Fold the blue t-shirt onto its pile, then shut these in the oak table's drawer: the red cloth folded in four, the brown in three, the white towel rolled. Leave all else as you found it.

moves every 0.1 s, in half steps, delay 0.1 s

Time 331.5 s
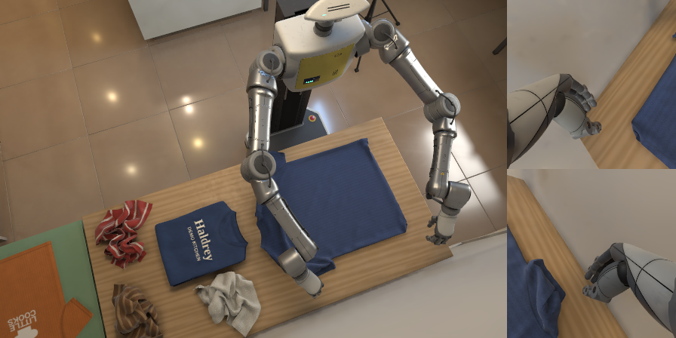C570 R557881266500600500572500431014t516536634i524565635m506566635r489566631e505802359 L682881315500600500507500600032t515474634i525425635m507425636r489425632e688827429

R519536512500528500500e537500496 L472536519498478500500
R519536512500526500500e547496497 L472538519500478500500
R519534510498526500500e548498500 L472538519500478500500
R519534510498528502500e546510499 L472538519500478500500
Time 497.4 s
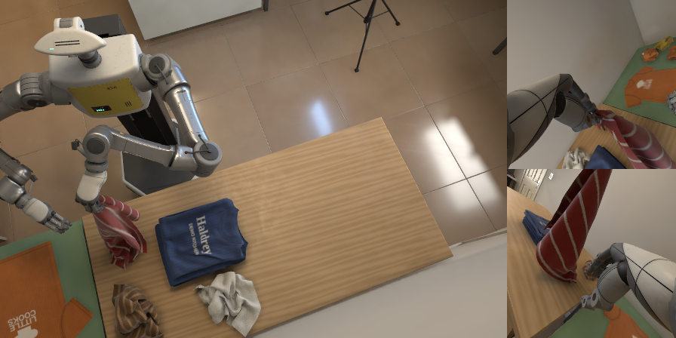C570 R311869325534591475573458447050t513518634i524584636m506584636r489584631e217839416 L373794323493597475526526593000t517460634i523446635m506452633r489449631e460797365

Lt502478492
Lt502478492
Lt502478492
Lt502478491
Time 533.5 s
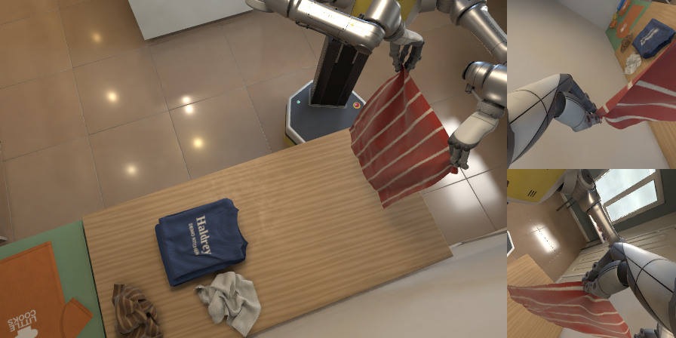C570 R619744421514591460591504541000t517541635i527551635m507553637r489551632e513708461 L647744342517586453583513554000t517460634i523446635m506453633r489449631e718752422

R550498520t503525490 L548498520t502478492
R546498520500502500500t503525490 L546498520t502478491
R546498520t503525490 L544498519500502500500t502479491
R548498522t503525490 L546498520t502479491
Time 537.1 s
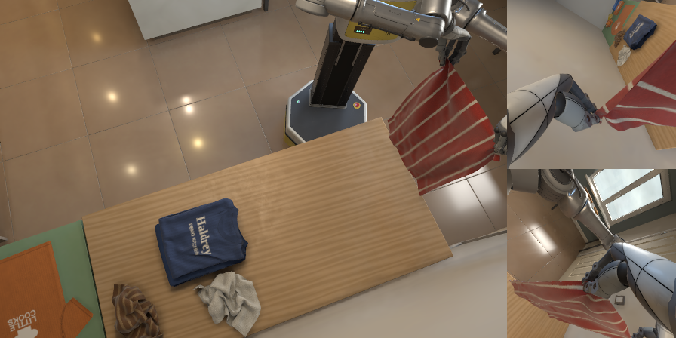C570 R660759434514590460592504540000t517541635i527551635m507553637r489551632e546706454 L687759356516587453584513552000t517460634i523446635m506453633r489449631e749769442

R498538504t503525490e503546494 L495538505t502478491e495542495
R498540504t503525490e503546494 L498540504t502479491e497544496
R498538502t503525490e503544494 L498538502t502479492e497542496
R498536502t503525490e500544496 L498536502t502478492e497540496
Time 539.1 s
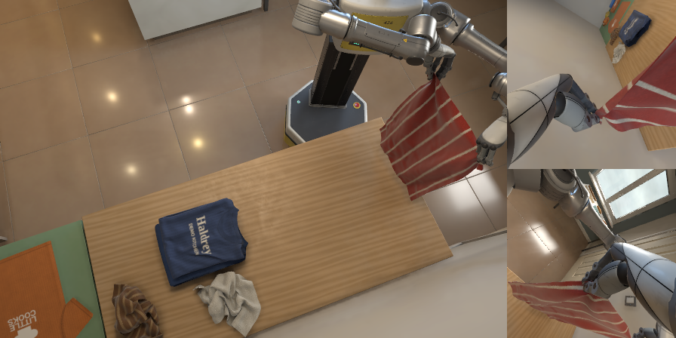C570 R659780434514591460592504540000t517541635i527551635m507553637r489551632e546726454 L686780356516587453584513552000t517460634i523446635m506453633r489449631e749789442

R480534496504500500500t503525490 L480534496502500500500t502478492
R469532492508500503500t503525490 L470532494504500500500t502478492
R465532492508500503500t503525490 L465532492504500500500t502478491
R465532492508500503500t503525490 L465532492504500500500t502479491
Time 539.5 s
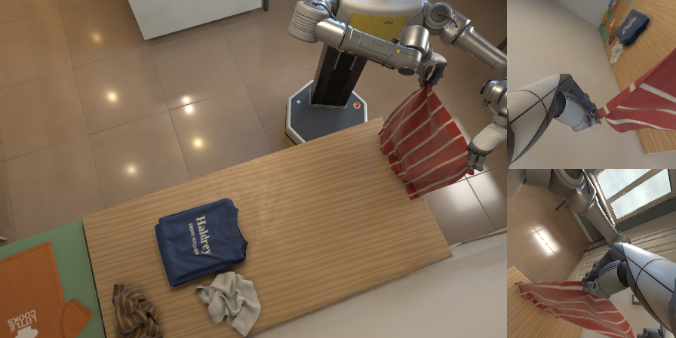C570 R654788433512593464592503540000t517541635i527551635m507553637r489551632e543730451 L682788354516588454584512553000t517460634i523446635m506453633r489449631e748793441

R467534490510500503500t503525490 L467532492504500502500t502479491
R469534490510500503500t503525490 L469532492504500502500t502478492
R469532492508500503500t503525490 L469532492504500500500t502478492
R469532492508500503500t503525490 L466532494504500500500t502478492
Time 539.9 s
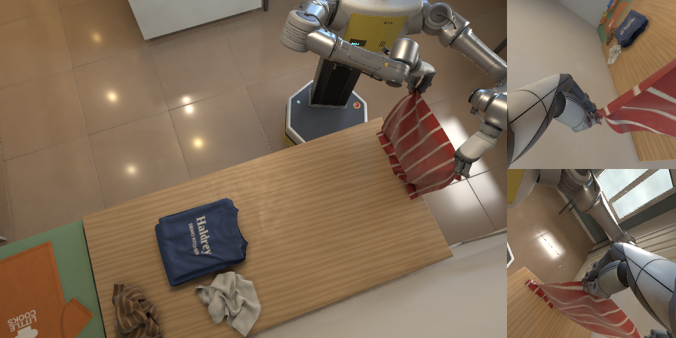C570 R647797430510595471592502540000t517541635i527551635m507553637r489551632e536737447 L674797351515589458584511553000t517460634i523446635m506453633r489449631e743798436

R467532492507500505500t503525490 L466532494504500502500t502478492
R467532492508500503500t503525490 L467532492504500502500t502478492
R467532490508500501500t503525490 L467532490504500500500t502478492
R465534490508500501500t503525490 L465532490506500501500t502479491
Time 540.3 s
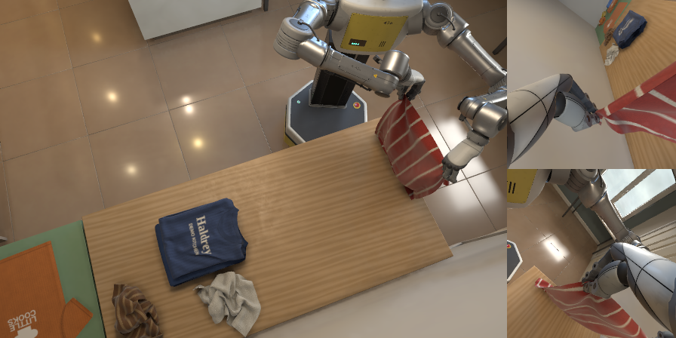C570 R640805428509597477591502541000t517541635i527551635m507553637r489551632e531744445 L667805349514591461584510554000t517460635i523446635m506453633r489449631e738802433

R465534490506500501500t503525490 L465532492506500501500t502479491
R465532490506500501500t503525490 L465532492504498500500t502479491
R465532492506500501500t503525490 L465532492504498500500t502478492
R465534492506500501500t503525490 L465530492504500500500t502478492
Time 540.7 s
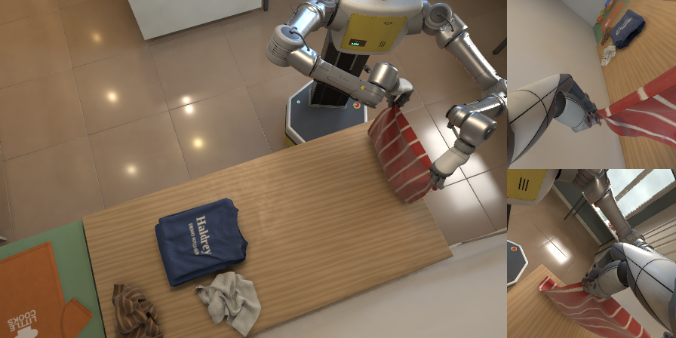C570 R633812425508598481591500541000t517541635i527551635m507553637r489551632e527749444 L660812347514593465583509555000t517460634i523446635m506453633r489449631e734804430

R465534490506500501500t503525490 L465532492506500501500t502478492
R467534490506500501500t503525490 L465532490506500499500t502478492
R467534490506500501500t503525490 L467532490504500498500t502478492
R465532490504500500500t503525490 L465532492504500500500t502478492
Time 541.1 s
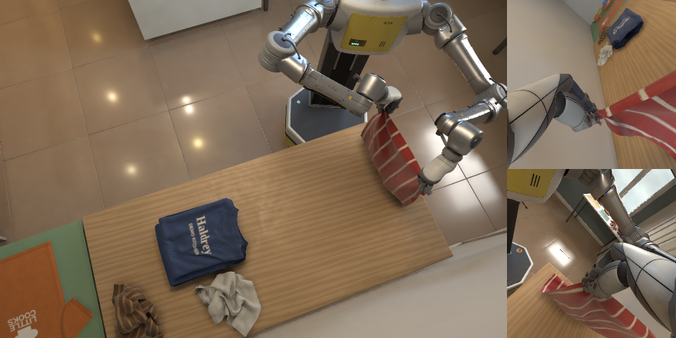C570 R626820423508599486591498541000t517541635i527551635m507553637r489551632e521756444 L653819344514594469583506555000t517460634i523446635m506453633r489449631e728807427

R465532492504500500500t503525490 L467532492506500501500t502478491
R467534492506500501500t503525490 L467532492506500501500t502479491
R467534490506500501500t503525490 L467534490504498500500t502479491
R467534490506500501500t503525490 L467534490504498500500t502478492
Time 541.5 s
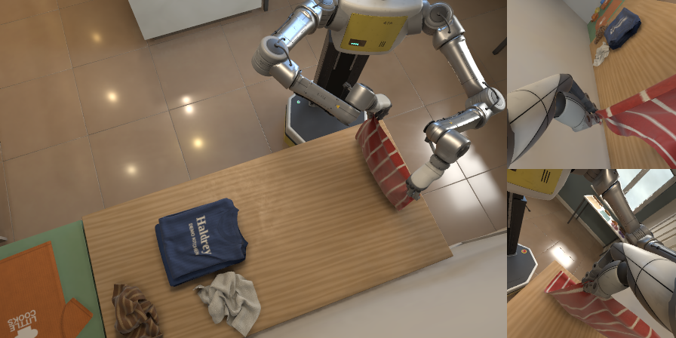C570 R617828420508599490591497541000t517541635i526551635m507553637r489551632e515764444 L645828341514596474583503556000t517460634i523446635m506453633r489449631e719811423

R467534490506500501500t503525490 L465532492506500501500t502478492
R467534490506500501500t503525490 L465532492504500500500t502478492
R463534490504500500500t503525490 L465532490504500500500t502478492
R461534489504500500500t503525490 L463534490t502478492
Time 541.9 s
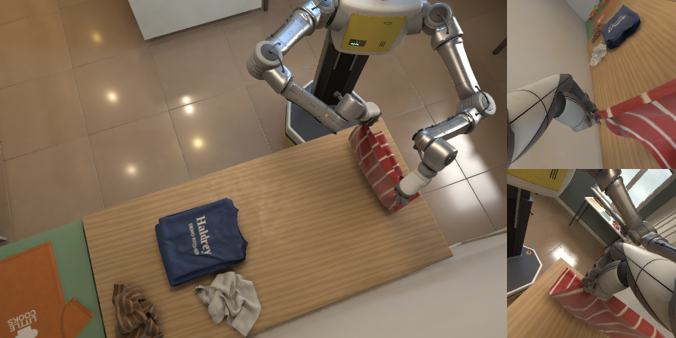C570 R611835417508600494591495541000t517541635i526551635m507553637r489551632e511769445 L638835339514597478583501556000t517460634i523446635m506453633r489449631e713813422

R461534489504500500500t503525490 L461534489502500500500t502478492
R461536487504500500500t503525490 L461534489504500500500t502479491
R461536487504500500500t503525490 L461532487504500500500t502479491
R461534489504500500500t503525490 L461534489t502479491
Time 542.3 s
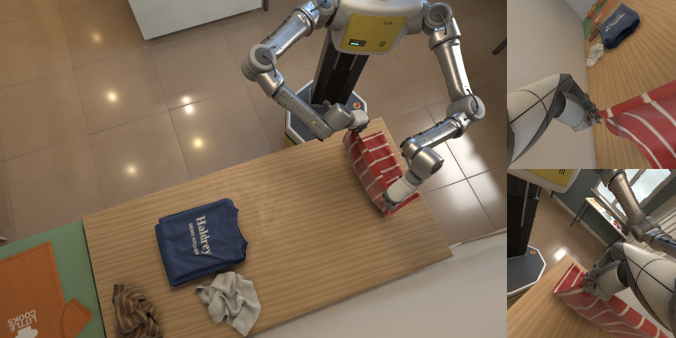C570 R602843414508600498591494541000t517541635i526551635m507553637r489551632e507775446 L629843336513597481583499556000t517460634i523446635m506453633r489449631e704816420

R463534488t503525490 L463536490502500500500t502478492
R463534490504500500500t503525490 L463534490502498500500t502478492
R463534490504500500500t503525490 L463534490502498500500t502478492
R463536490504500500500t503525490 L463534490504500500500t502478492
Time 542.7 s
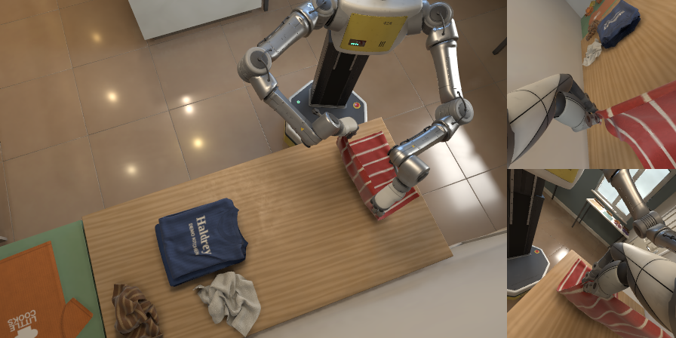C570 R593851412508600501591492540000t517541635i526551635m507553637r489551632e503781448 L621851333514598484582498557000t517460634i523446635m506453633r489449631e694818418

R461534487504500500500t503525490 L463532490t502478492
R467530490t503525490 L467528492502500500500t502478492
R482516496t503525490 L482516496t502479491
R498502500500500502500t503525490 L498502502t502479491
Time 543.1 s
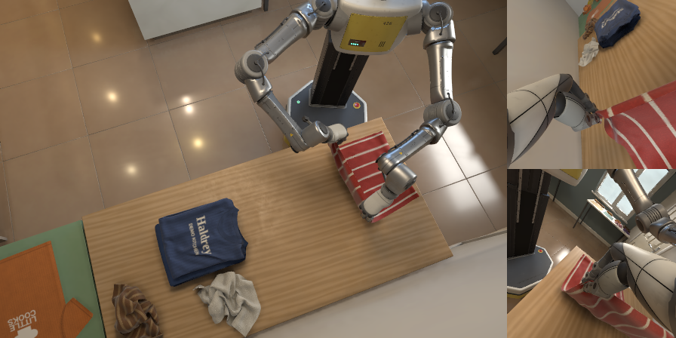C570 R585859409509600503591491540000t517541635i526551635m507553637r489551632e500786450 L612859330514598487582496557000t517460634i523446635m506453633r489449631e683818418

Rt503525490 Lt502479491
Rt503525490 Lt502478492
Rt503525490 Lt502478492
Rt503525490 Lt502478492
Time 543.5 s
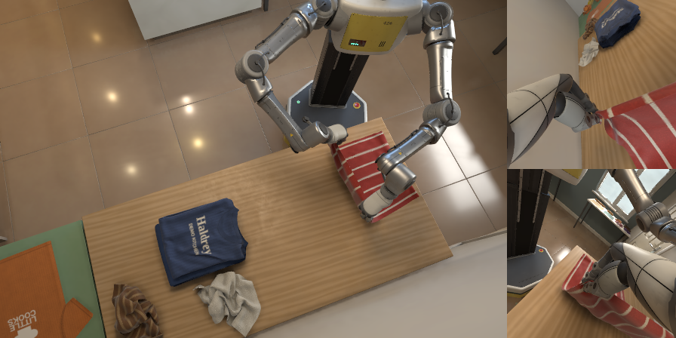C570 R586859409508600503591492541000t517541635i526551635m507553637r489551632e501786450 L613859330514598486582496557000t517460634i523446635m506453633r489449631e683818418

R500498500t503525490 L500498502t502478492
R502498500t503525490 L502498500t502478492
R504498500t503525490 Lt502478492
Rt503525490 Lt502479491
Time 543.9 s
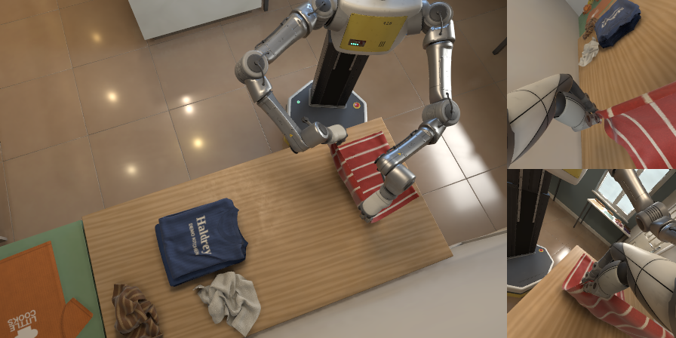C570 R585859408508600503591491540000t517541635i526551635m507553637r489551632e501786449 L613859330514598486582496557000t517460634i523446635m506453633r489449631e682818418

Rt503525490 Lt502479491
Rt503525490 Lt502479491
Rt503525490 Lt502478492
Rt503525490 Lt502478492
Rt503525490 Lt502478492
R509498507t503525490 L509498507t502478492
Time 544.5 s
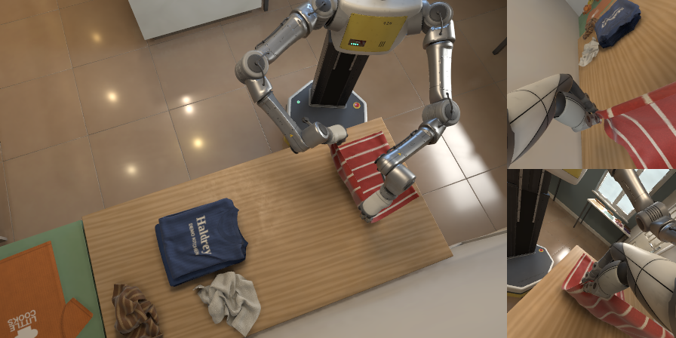C570 R585859408508600503591492540000t517541635i526551635m507553637r489551632e501787449 L613859330514598486582496557000t517460634i523446635m506453633r489449631e682818418

R526498515499502506500t503525490 L526498515500504502500t502478492
R544500523497502510500t503525490 L544498521502506504500t502478492
R551498524495502511500t503525490 L551500524501506506500t502479491
R550498524497502512500t503525490 L549500526501506506500t502479491e555510509
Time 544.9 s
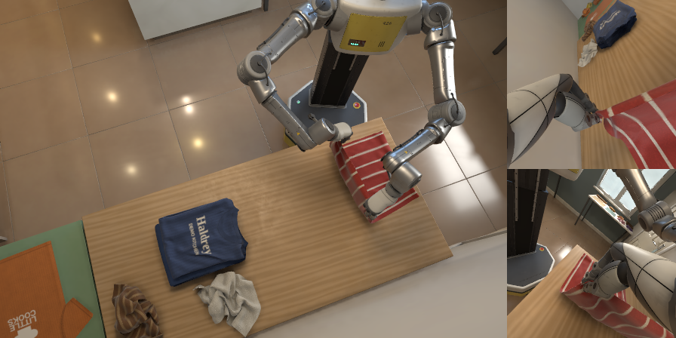C570 R591859412503600502592496540000t517541635i526551635m507553637r489551632e503785447 L618859332512598486584498554000t517460634i523446635m506453633r489449631e689820418

R545498526497502510500t503525490 L545500526503508506500t502479491
R545498526497502510500t503525490 L546500524503508506500t502478492
R545500526495502509500t503525490e543472475 L546498524501506506500t502478492
R546502524497502510500t503525490 L546502522502504504500t502478492
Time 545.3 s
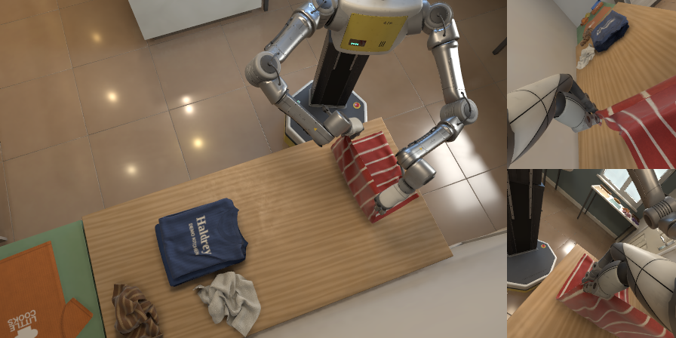C570 R601859416495600499592505538000t517541635i526551635m507553637r489551632e510779443 L628859337506599486587501550000t517460634i523446635m506453633r489449631e702823421

R546508522497502510500t503525490 L544510519t502478492
R544514519497500510500t503525490 L542514517502502500500t502478492
R544516517497500508500t503525490 L540516517t502478492
R544516517497500508500t503525490 L541516515t502478491
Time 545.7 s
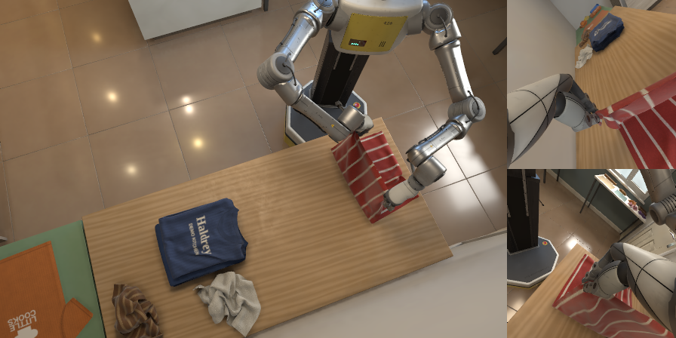C570 R611862420487599497592513537000t517541635i527551635m507553637r489551632e521774437 L638862341505599487588502548000t517460634i523446635m506453633r489449631e712826425

R542516517495500507500t503525490 L540518517t502479491
R544516517495500507500t503525490 L540516517t502479491
R544516519497500508500t503525490 L540516517t502478492
R544514517497500508500t503525490 L541514515t502478492
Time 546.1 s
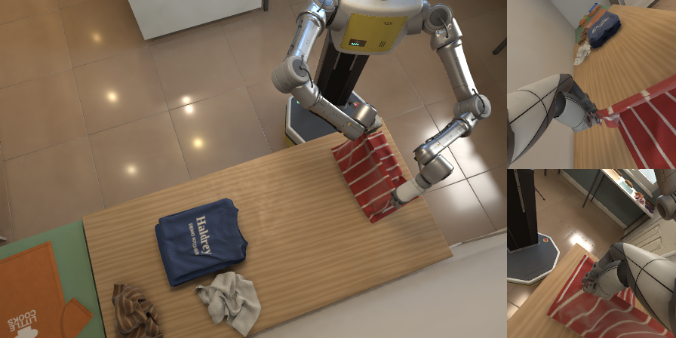C570 R620866424481598494591520537000t517541635i527551635m507553637r489551632e534771432 L647866344505599487588502548000t517460634i523446635m506453633r489449631e720829429

R542516517497500508500t503525490 L541516515t502478492
R542520517495500507500t503525490 L536520516t502478492
R538526517495500507500t503525490 L534526516t502478491
R535532514497500508500t503525490 L531532514t502478491
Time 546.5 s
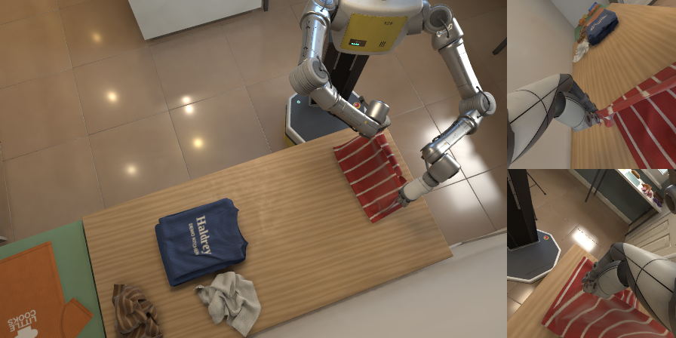C570 R630870427474596492589527536000t517541635i527551635m507553637r489551632e548769428 L655870347505599487588502548000t517460634i523446635m506453633r489449631e727831433

R535534514497500506500t503525490 L531534514t502478491
R533536514497500506500t503525490 L531534514t502478492
R534534516497500506500t503525490 L531534514t502478492
R534534516495500505500t503525490 L531534514t502478492
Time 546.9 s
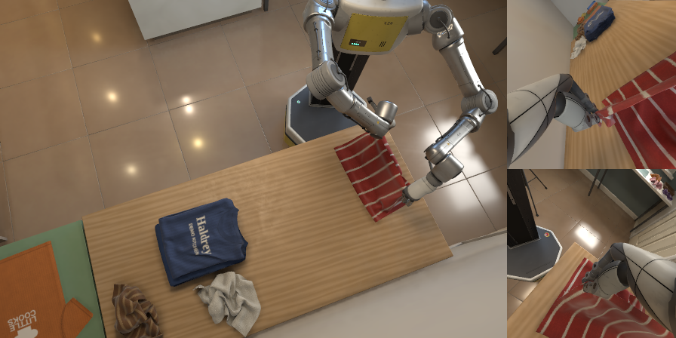C570 R638879429469595491588532536000t517541635i527551635m507553637r489551632e562771426 L663878350505599487588502548000t517460634i523446635m506453633r489449631e732835438

R535534514495500507500t503525490 L531534514t502478491
R529528513497500506500t503525490 L525528511t502479491
R513514508t503525490 L513514508t502479491
Rt503525490 Lt502478492
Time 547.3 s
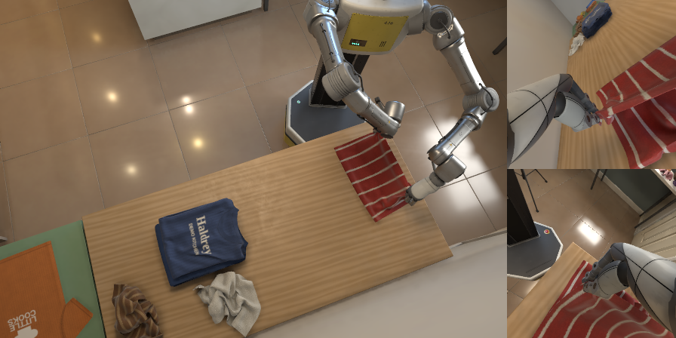C570 R645885432464593489586537535000t517541635i527551635m507553637r489551632e576774426 L669885352504599487588502548000t517460634i523446635m506453633r489449631e736838442

Rt503525490 Lt502478492
R498498504t503525490 Lt502478492
Rt503525490 Lt502478492
Rt503525490 Lt502478491
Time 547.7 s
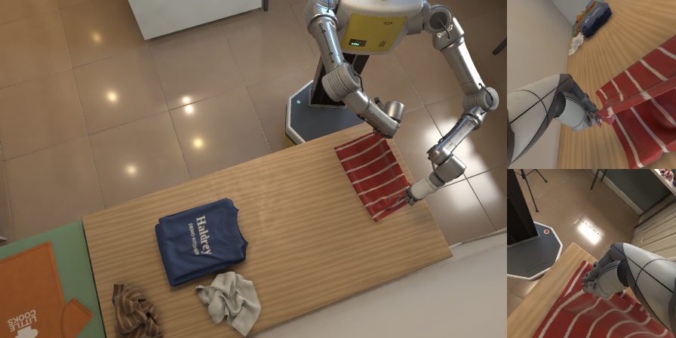C570 R644886432465593489586537535000t517541635i527551635m507553637r489551632e576774426 L669885352505599487588502548000t517460634i523446635m506453633r489449631e736838443

Rt503525490 Lt502478491
Rt503525490 Lt502479491
Rt503525490 Lt502478492
R502506504498500502500t503525490 L502504502t502478492
